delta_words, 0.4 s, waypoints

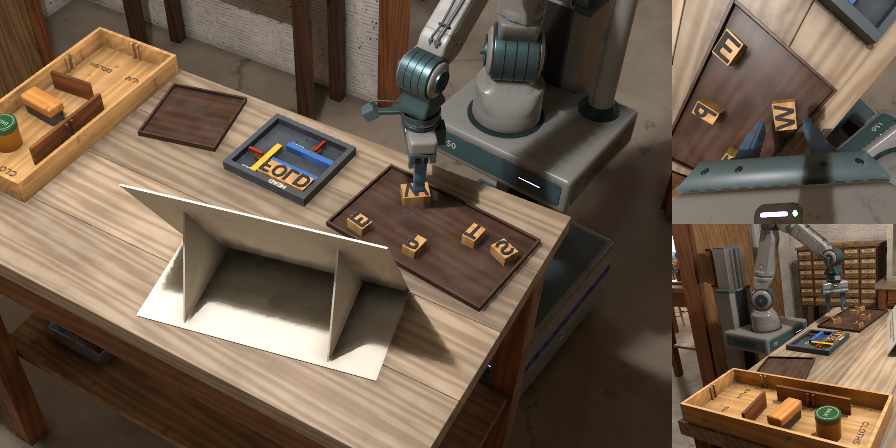R 127 1156 1266, 0 100 0, -7 0 100, 54. Camera 1224, -1 71 70, 100 2 0

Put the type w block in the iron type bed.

R down 32 away 2 ccw 1
